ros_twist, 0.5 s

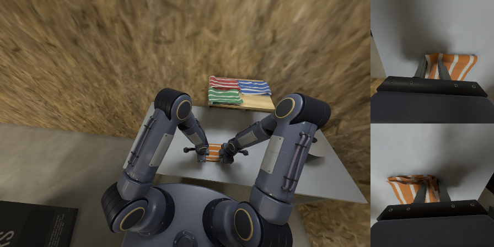R 391 -179 16, 5 12 -99, -99 -9 -6, 31. L 380 -51 16, 7 -11 -99, 99 9 6, 30. Base. Head 8 52. Camera 47 10 790, 61 9 -79, 14 -99 0

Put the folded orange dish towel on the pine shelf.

right_twist: {linear: {x: 0.018, y: 0.001, z: 0.000}, angular: {x: 0.01, y: -0.03, z: 0.00}}
right_gripper: {position: 0.009}
left_twist: {linear: {x: 0.020, y: 0.003, z: 0.001}, angular: {x: 0.01, y: -0.03, z: 0.00}}
left_gripper: {position: 0.010}
cmd_vel: {linear: {x: 0.000, y: 0.000}, angular: {z: 0.000}}
head: {pan: 0.00, tilt: 0.00}
